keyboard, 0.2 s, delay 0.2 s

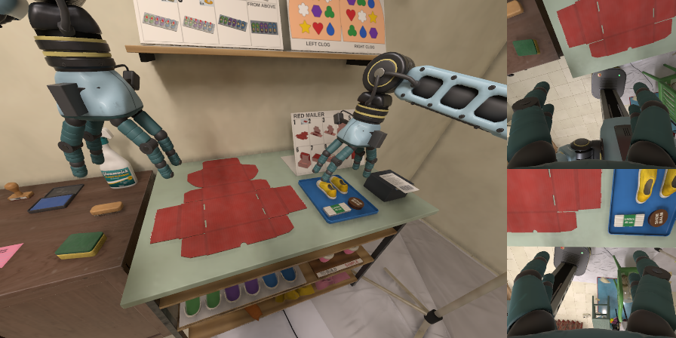R 238 244 361, -8 100 -2, 96 9 28, 112, tips 19 -66 131, 19 66 131, -19 66 131, -19 -66 131. L -197 154 233, 0 100 0, 100 0 1, 112, tips 19 66 131, 19 -66 131, -19 -66 131, -19 66 131. Base. Head -1 34. Camera 490, 2 56 83, 100 -3 0

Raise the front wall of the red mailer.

L> w1 B 17 0 0.3
